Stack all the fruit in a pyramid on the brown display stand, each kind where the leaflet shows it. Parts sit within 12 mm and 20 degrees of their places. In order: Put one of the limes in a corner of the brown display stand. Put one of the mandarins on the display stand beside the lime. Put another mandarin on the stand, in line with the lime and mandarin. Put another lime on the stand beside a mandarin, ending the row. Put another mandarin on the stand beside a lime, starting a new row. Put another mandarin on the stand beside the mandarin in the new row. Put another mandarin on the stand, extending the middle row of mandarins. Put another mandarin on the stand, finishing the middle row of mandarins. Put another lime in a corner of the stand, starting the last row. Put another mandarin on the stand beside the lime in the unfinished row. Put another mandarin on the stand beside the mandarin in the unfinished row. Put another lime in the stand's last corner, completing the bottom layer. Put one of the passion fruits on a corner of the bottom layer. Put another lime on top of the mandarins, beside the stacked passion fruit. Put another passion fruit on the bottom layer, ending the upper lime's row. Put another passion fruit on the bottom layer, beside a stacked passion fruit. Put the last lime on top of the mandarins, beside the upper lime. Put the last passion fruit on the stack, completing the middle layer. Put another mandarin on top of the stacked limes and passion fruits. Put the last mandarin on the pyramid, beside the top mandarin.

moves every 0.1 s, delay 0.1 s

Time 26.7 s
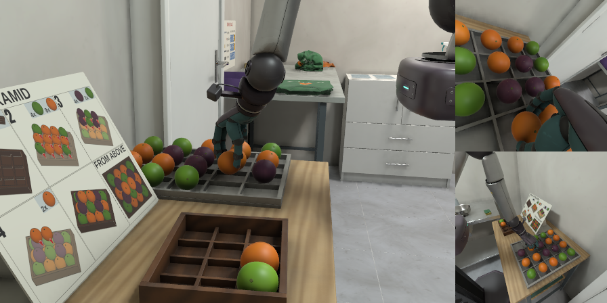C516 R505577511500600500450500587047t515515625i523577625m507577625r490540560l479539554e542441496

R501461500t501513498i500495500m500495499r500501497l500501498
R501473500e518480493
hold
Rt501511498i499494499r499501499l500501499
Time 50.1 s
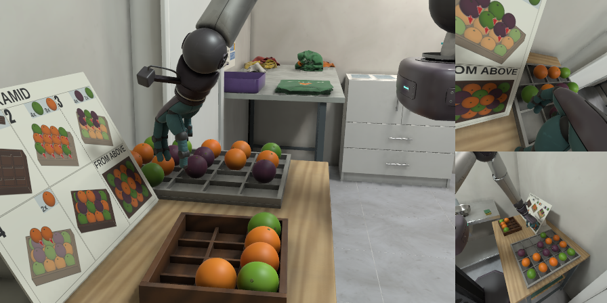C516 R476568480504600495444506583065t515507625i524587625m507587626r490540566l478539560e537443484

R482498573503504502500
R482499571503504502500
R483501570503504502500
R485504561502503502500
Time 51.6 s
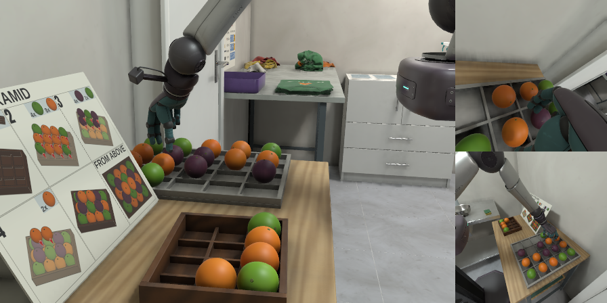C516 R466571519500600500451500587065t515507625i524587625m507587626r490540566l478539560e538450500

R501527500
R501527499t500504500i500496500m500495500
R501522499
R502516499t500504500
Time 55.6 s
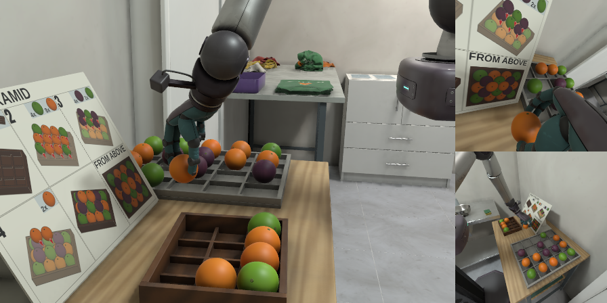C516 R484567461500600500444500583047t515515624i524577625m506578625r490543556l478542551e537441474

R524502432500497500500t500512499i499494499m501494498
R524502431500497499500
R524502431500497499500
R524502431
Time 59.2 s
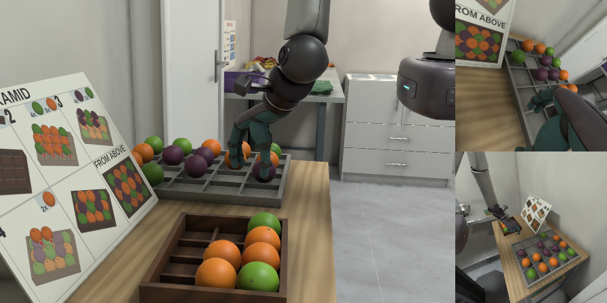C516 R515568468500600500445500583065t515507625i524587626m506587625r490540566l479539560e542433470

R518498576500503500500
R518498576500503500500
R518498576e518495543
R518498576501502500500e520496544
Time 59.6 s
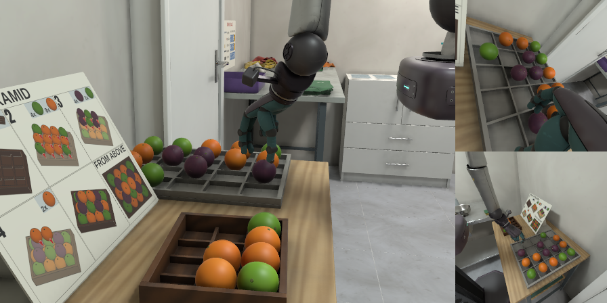C516 R521568492500600499447500585065t515507625i524587626m506587625r490540566l479539560e547430482

R518499576501503500500e521498545
R518501574
R515504565500502500500
R513509551
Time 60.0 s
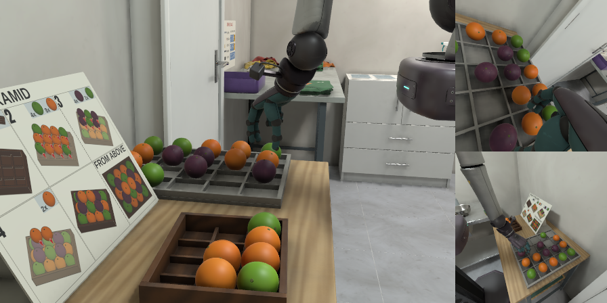C516 R526568516500600500449500586065t515507625i524587626m506587625r490540566l479539560e554429496

R509510534500501500500
hold
hold
hold
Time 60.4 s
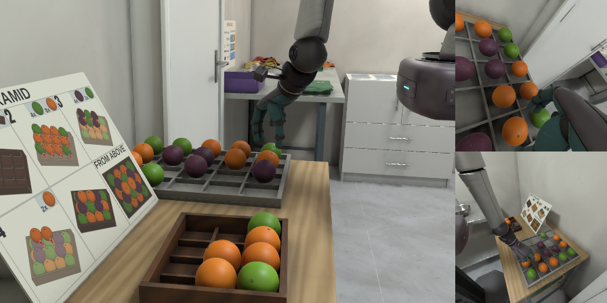C516 R529571527500600500450500587065t515507625i524587626m506587625r490540566l479539560e557432505

hold
hold
hold
hold
R500500499
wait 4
R501509500
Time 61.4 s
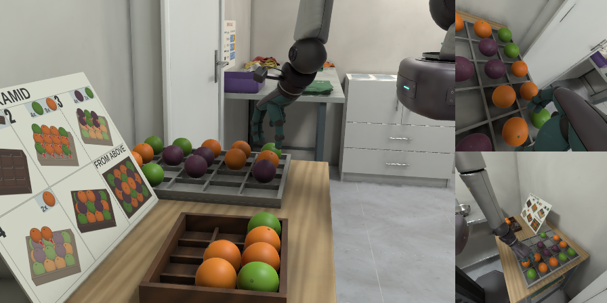C516 R528571527500600500450500587065t515507625i524587626m506587625r490540566l479539560e556432505

R501519500
R501527500
R500528500t500504500i500495500m500495500
R501522499
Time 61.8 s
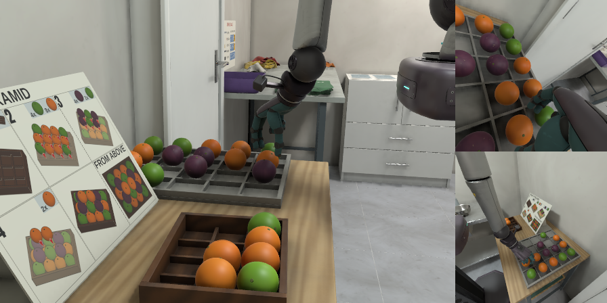C516 R528577527500600500450500587064t515507625i524587626m506587625r490540566l479539560e553436508

R501516499t500504500
R501509500t500504500
Rt500501500
R501501500
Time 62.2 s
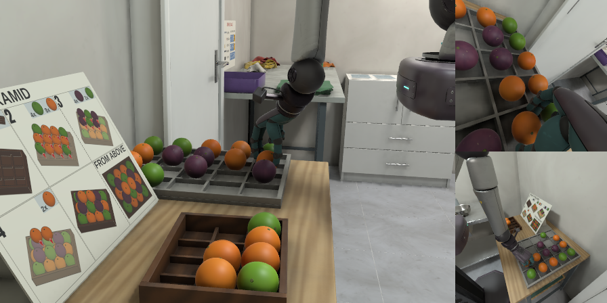C516 R528582527500600500450500587055t515512625i524582626m506582625r490540566l479539560e550443511

Rt500505500i500494500m500494500
Rt500511500i500488500m500488500
Rt500511500i500489500m500489500
Rt500503499i499501499m500500499
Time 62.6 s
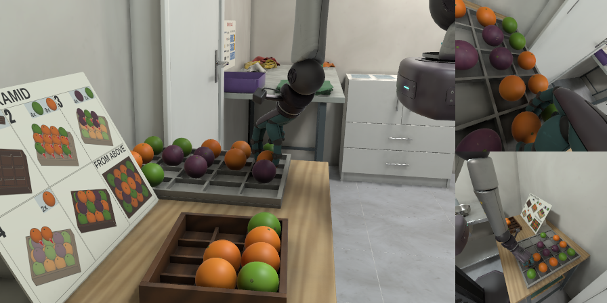C516 R528582527500600500450500587049t515514625i524578626m506578626r490540566l479539560e550443512

Rt501509498i499501499m500500498r500501498l500501498
Rt501514498i499499499m500499498r500500497l501500497
R501498500t501511499i499496500m500496499r500500497l501500497
R501492500t500511499i499493499m500493499r500500497l501500497
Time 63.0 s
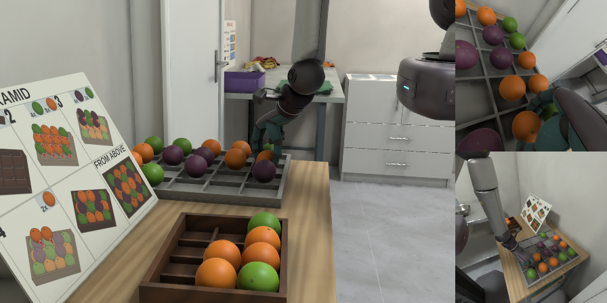C516 R528582527500600500450500587048t515516624i524579625m506580625r490540564l479539557e550443512

R501484500i499492499m500492499r500500497
R501471500r500500497l500500498
R501461500r500500497l500500498
R501457500
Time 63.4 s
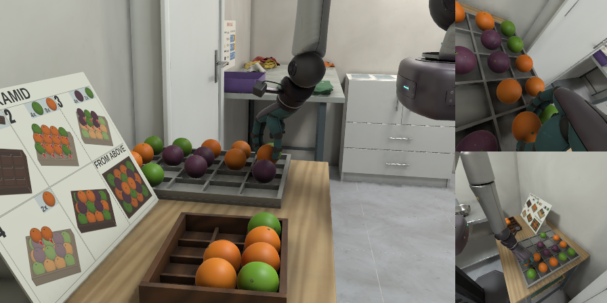C516 R528577527500600500451500587047t515515624i523578625m506578625r490540560l479539555e552439510

R501461499i500495500m500494499r500501497l500501498
R501473499
hold
Rr499501499l500501499
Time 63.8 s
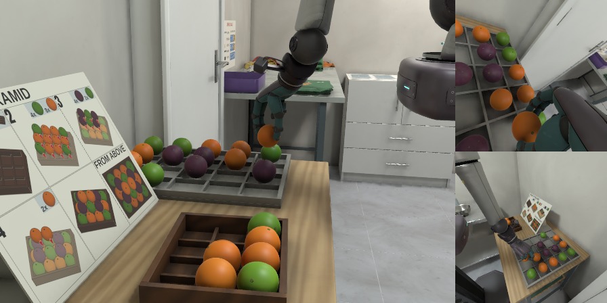C516 R528565527500600500451500587047t515515624i524578626m506578625r491541557l479540552e559428501

hold
hold
R498499487r500502499l500501499e498500496
R495499471500499500500
R490500452
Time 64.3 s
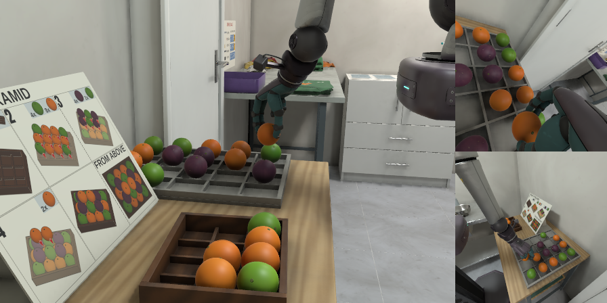C516 R528565527500600500451500587047t515515624i524578626m506578625r490542556l478541551e560427500

R487500439500498500500
R485500430500498500500
R486500426500497500500
R486500425500497500500e482504460
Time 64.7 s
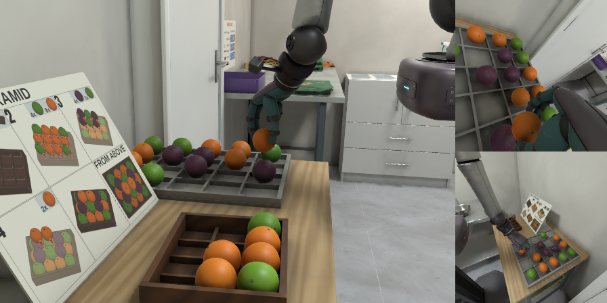C516 R524565510500600500449500586047t515515624i524578626m506578625r490543556l478542551e555427491

R486501426500497500500e484505462
R485501426500497500500e485507463
R485501426500497500500
R485500426500497500500
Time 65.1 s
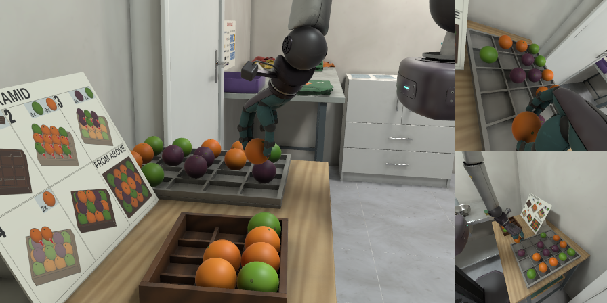C516 R519565486500600500446500584047t515515624i524578626m506578625r490543556l478542551e549428478

R485500426499497500500
R485500426499497500500
R485500426499496500500
R485500426
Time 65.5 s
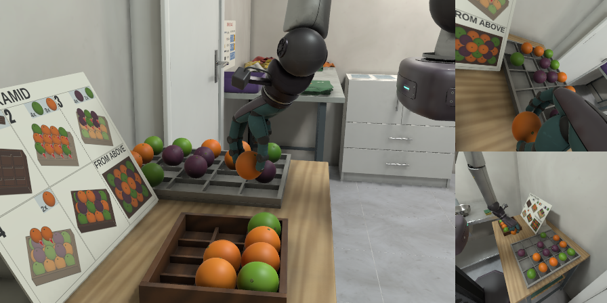C516 R514566465500600500444500583047t515515624i524578626m506578625r490543556l478542551e545431467

R486501426500497500500
R485503426500497500500
R486507428499497500500
R487515435499497500500
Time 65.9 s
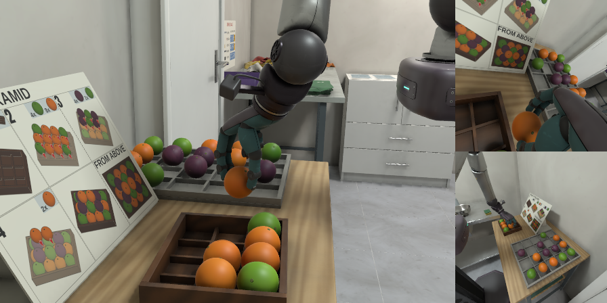C516 R508566439500600501441500581047t515515624i524578626m506578625r490543556l478542551e541436456

R490524446
R494532464
R497534480
R499530493
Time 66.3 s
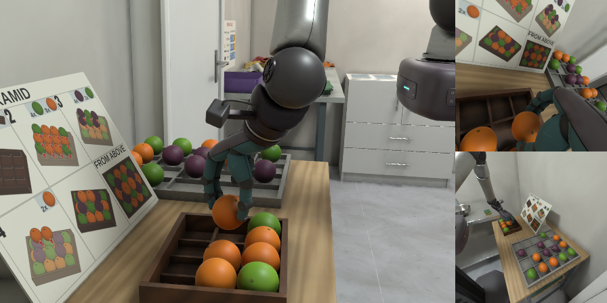C516 R504572420500600500439500579047t515515624i524578626m506578625r490543556l478542551e536447446

R500523498t501509499i500496499m500495499
R501514500t500503500i500499500m500498500
R501507501t500499500i500501500m500501500
Rt500497500i500503500m500503500
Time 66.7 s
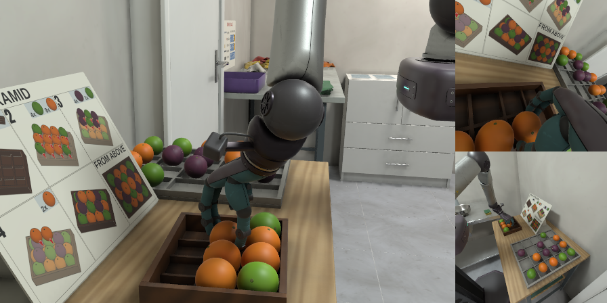C516 R504581418500600500439500579048t515515624i524578625m506578625r490543556l478542551e533454442

R501500501t500495500i500505500m500505500
Rt500495500i500505500m500505500r500498504l500498504
Rt500497500m500503500r500499503l500499503
Rr500498507l501498506
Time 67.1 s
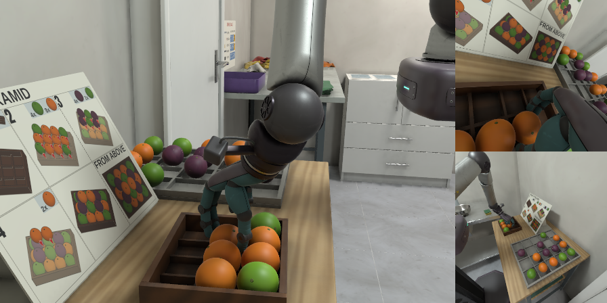C516 R504582418500600500439500579057t515510625i524583626m506583626r490543557l478541551e533454442

Rr500500504l500500503
Rr500500504l500500503
Rr500500502l500500502
R501499502r500500502
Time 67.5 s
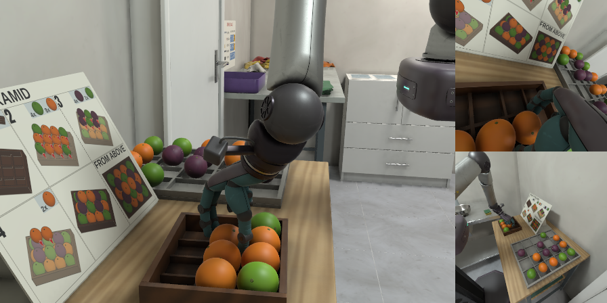C516 R504582418500600500439500579059t515509625i524584626m506584625r490541564l478540557e533454442

Rt500501500
Rr500499501l501500501
Rr500499501
Rr500499501
Rl500499501
hold
R502492501
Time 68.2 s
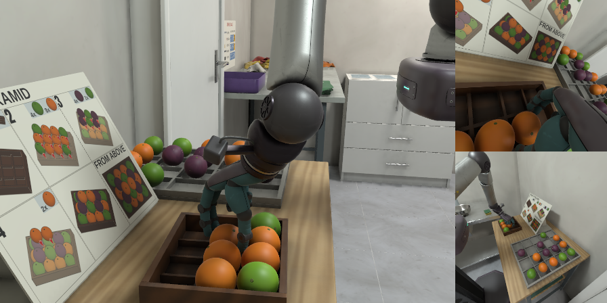C516 R504582418500600500439500579059t515510625i524584626m506584625r490540566l479539559e533454442

R502478502
R502467513t500497500i499503500m500503500
R503463533500501500500
R503470554
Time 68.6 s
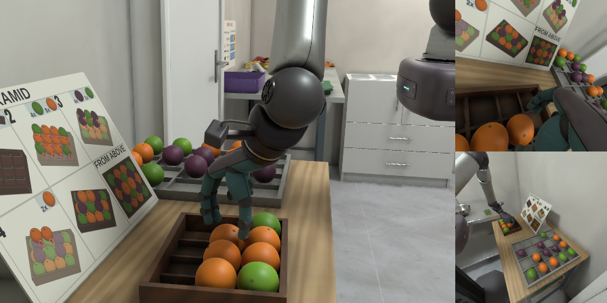C516 R504576420500600500439500579061t515509625i524585626m506585625r490540566l479539560e534450444

R504480568500502500500i500501500
R504489575500502500500
R505494577500503500500
R505496577500503500500
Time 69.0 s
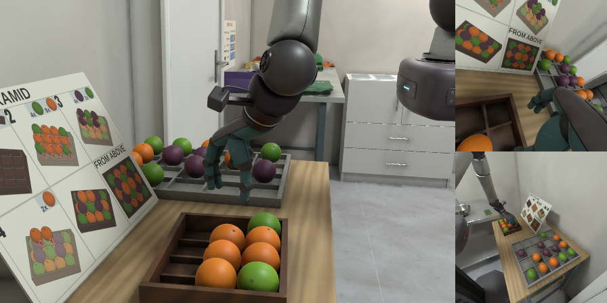C516 R505569440500600500440500580064t515507625i523587626m506587625r490540566l479539560e538440456

R505497578500503500500
R505498578501503500500
R505498578500503500500
R505498578500504500500
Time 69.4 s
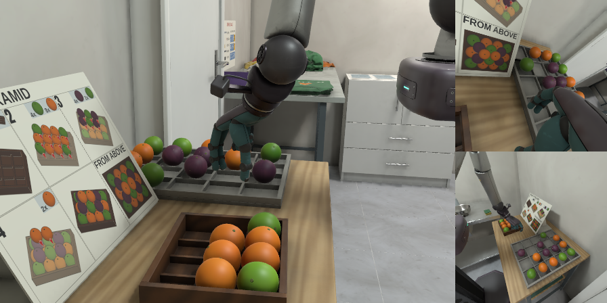C516 R506569465500600500443500582065t515507625i523587626m506587625r490540566l479539560e542435467

R505498578500504500500
R505498578
R505498578501503500500
R505497578501503500500
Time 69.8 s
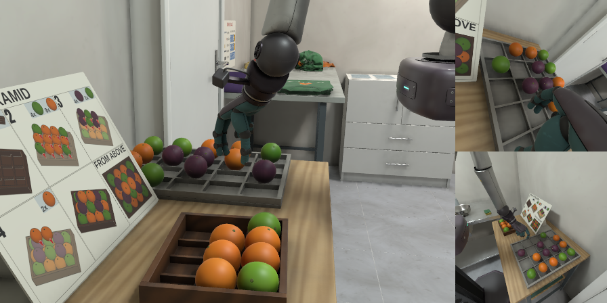C516 R507568489500600500446500584065t515507625i523587626m506587625r490540566l479539560e545432479

R505498578500503500500
R504499577500503500500e512501538
R504501576
R504504567500502500500
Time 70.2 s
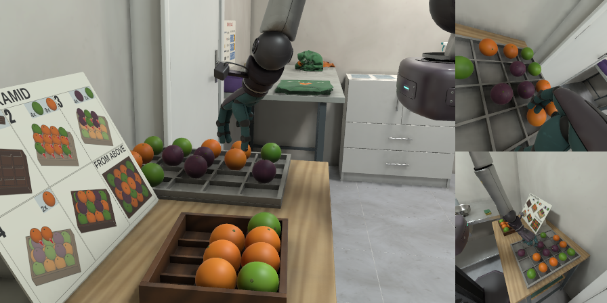C516 R508568514501600500449501586065t515507625i523587626m506587625r490540566l479539560e549431490

R504508552
R503509534
R502507518501501501500
hold
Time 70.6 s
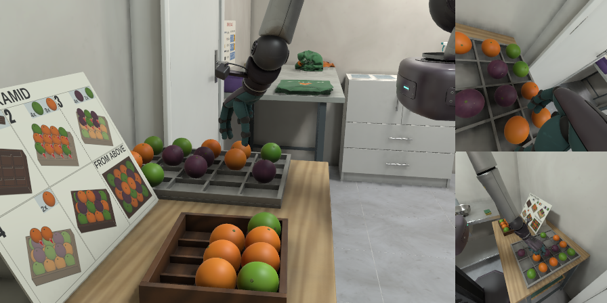C516 R509570530501600499450501586065t515507625i523587626m506587625r490540566l479539560e551434499

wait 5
R501500499
hold
hold
R501509498
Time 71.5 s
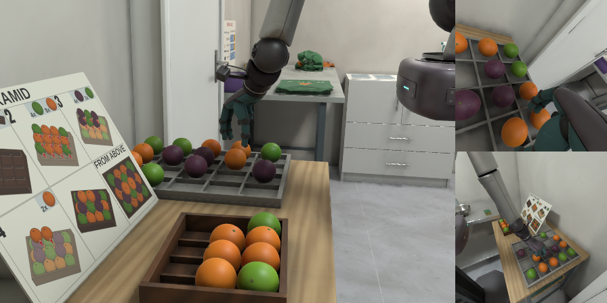C516 R509571531500600500450500587065t515507625i523587626m506587625r490540566l479539560e550435501

R501518498
R501525499
R500526500t500505500i500496500m500495500
R501521500
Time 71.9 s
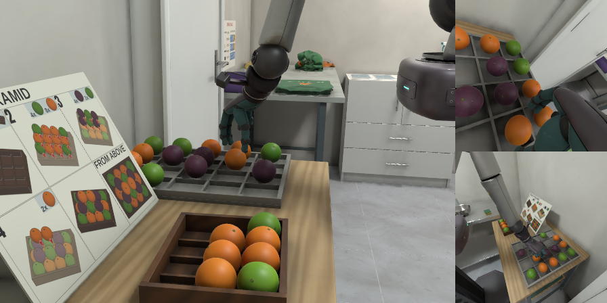C516 R509575531500600500450500587065t515507625i523587626m506587625r490540566l479539560e548439503

R501516500t500504500i500496500
Rt500503500
Rt500499500i501500500
Rt500499500i500499500
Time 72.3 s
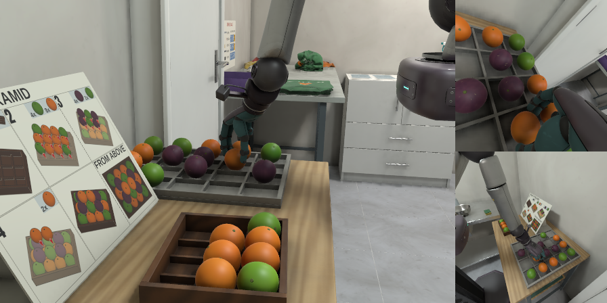C516 R509581531500600500450500587055t515512625i523583626m506582625r490540566l479539560e545444506

Rt500505500i500494500m500494500
Rt500511500i500488500m500488500
Rt500512500i500489500
Rt500503499i500501499m500500499
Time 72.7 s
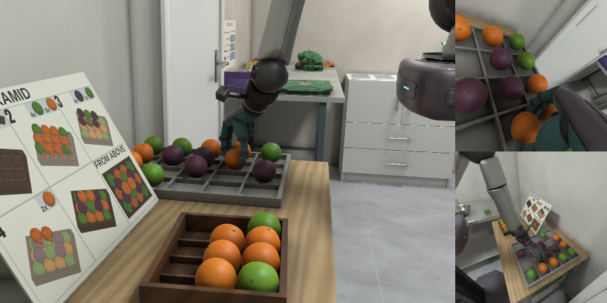C516 R509581531500600500450500587049t515514625i524578626m506578626r490540566l479539560e545444506

Rt501508498i499501499m500500498r500501498l500500498
Rt501513498i499499499m500498498r500500497l501500497
R501498500t501511499i499496500m500495499
R501492500t500511499i499493500m500492499r500500497l501501497
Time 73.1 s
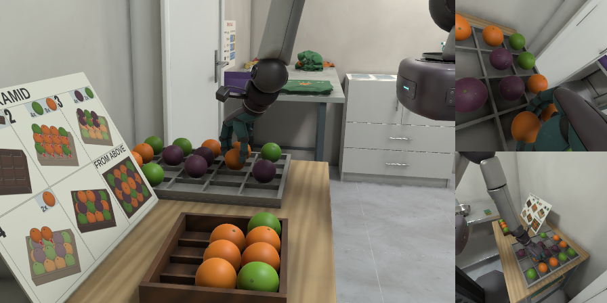C516 R509582531500600500450500587048t515516624i524579625m506579625r490541564l479539558e545444506

R501484500i499492499r500500497
R501471499l501500498
R501461499i500494499r500500497l500500498
R501457499e520465478
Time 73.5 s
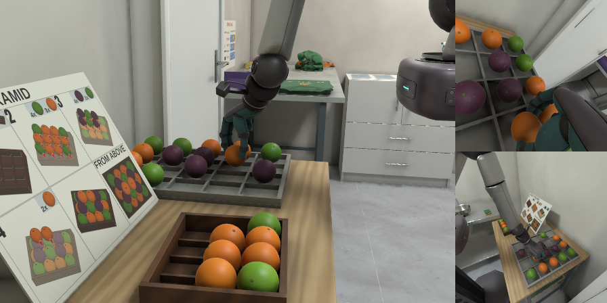C516 R509578531500600500450500587046t515515624i523577625m506577625r490540561l479540555e547441504

R501461500t501512498r500501497l500500498
R501473500
R501485500l500501498
Rr499501499
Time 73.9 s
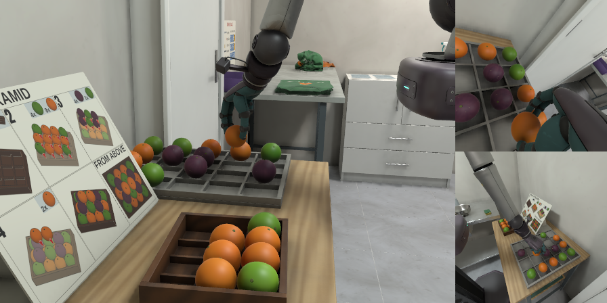C516 R509566531500600500450499587046t515515624i524577625m506577625r491541558l479540553e553431498

hold
hold
Rr500501499l500501499
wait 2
R501500501
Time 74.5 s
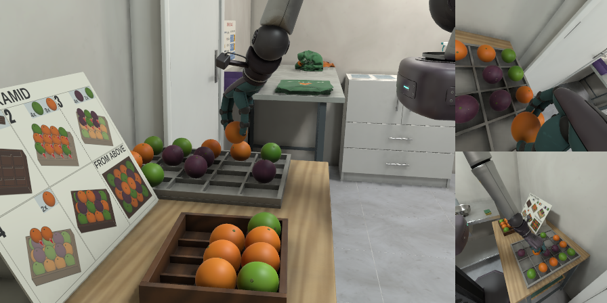C516 R509564531500600500450500587046t515515624i524577625m506577625r490542556l478542551e553430497

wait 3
R501499500
hold
hold
R501499486
R500500471501499500500
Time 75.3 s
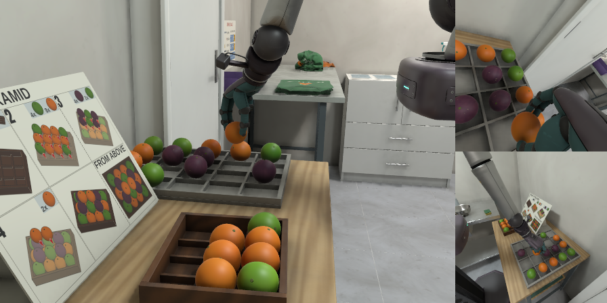C516 R509564531500600500450500587046t515515624i524577625m506577625r490542556l478542551e553430497

R499501451502498499500
R499502437503498499500
R499502429504498499500
R500502425505498499500e485503463
